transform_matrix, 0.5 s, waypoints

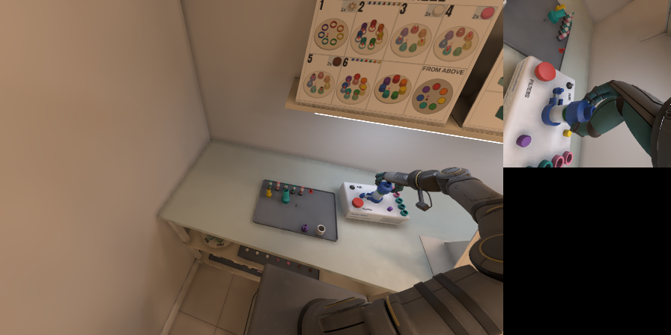R 561 -187 155, 29 -17 -94, 50 86 0, 36, tips 13 13 104, 20 62 105, 5 61 105. Base. Head 17 49. Camera 15 181 735, 63 19 -75, 29 -96 0
matrix: -0.812 0.504 0.295 0.561 0.475 0.864 -0.168 -0.187 -0.340 0.003 -0.941 0.155; gripper: 0.036; thumb: 0.013 0.013 0.104; index: 0.020 0.062 0.105; middle: 0.005 0.061 0.105
base: 0.000 0.000 0.000
head: 0.299 0.849

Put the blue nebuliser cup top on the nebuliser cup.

matrix: -0.807 0.503 0.308 0.562 0.479 0.864 -0.156 -0.185 -0.345 0.022 -0.938 0.144; gripper: 0.021; thumb: 0.015 0.035 0.100; index: 0.019 0.050 0.102; middle: 0.005 0.050 0.102
